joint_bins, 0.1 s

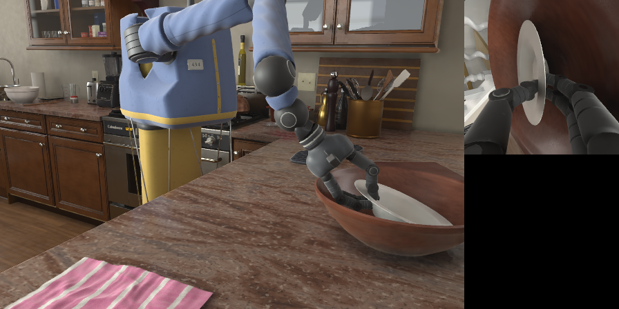R joints 107 -17 134 78 66 -19 -16, 1041 -183 104, 51 49 -71, -52 -49 -70, 0, tips 0 -11 177, 15 10 178, -15 10 178. Torso joints 767. Camera 1487 -970 425, -74 62 -25, 64 77 1

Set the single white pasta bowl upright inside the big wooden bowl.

126 126 125 124 125 137 134 0 128 128 128 128 128 128 128 128 128 128
